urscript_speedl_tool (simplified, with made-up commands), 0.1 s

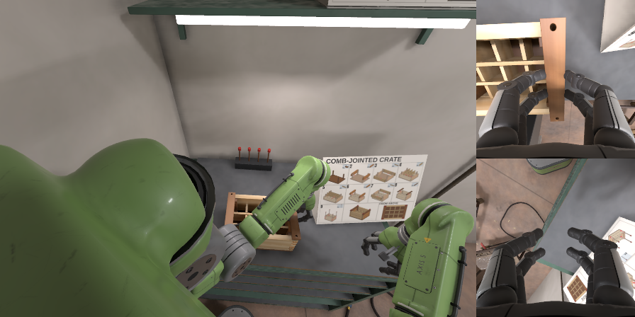R 439 643 193, 0 100 0, -45 0 89, 38, tips 18 -27 147, 18 27 147, -18 26 147, -18 -26 146. L 209 666 352, 0 100 0, 99 0 -13, 24, tips 18 19 145, 18 -21 146, -18 -18 146, -18 21 146. Base. Head 50 46. Camera 809, 0 72 70, 100 0 0

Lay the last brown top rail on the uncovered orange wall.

right: speedl(in_tool([0.000, 0.000, 0.000, 0.00, 0.00, 0.00]), a=5)
right: rq_move(178)
right: set_thumb([0.000, 0.000, 0.000])
right: set_index([0.000, 0.000, 0.000])
right: set_middle([0.000, 0.000, 0.000])
right: set_ring([0.000, 0.000, 0.000])
left: speedl(in_tool([0.000, 0.000, 0.023, 0.00, 0.00, 0.00]), a=5)
left: rq_move(237)
left: set_thumb([0.000, 0.000, 0.000])
left: set_index([0.000, 0.000, 0.000])
left: set_middle([0.000, 0.000, 0.000])
left: set_ring([0.000, 0.000, 0.000])
set_base([0.000, 0.000, 0.00])
set_head([0.00, 0.00])
